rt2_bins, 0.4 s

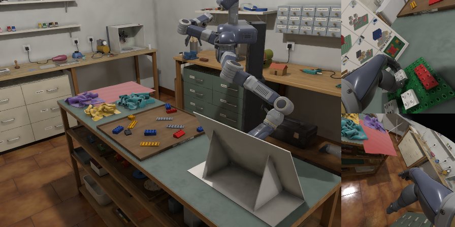R 303 -501 309, 0 0 -100, 100 0 0, 96, tips 15 -12 123, 21 106 124, 4 106 125, -13 107 122, -28 104 102. L -25 736 45, 0 1 -100, -93 -36 0, 26, tips 14 -26 124, 24 -66 125, 6 -66 125, -10 -43 56, -22 -41 51. Base. Camera 171 1853 707, 14 -91 -39, -99 -13 -5

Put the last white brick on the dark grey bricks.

0 128 130 129 128 128 128 0 128 128 128 128 128 128 128 128 128 128 128 128 128 128 128 128 129 137 128 128 128 221 126 152 136 129 116 132 129 116 132 128 128 128 128 128 128 128 128 128
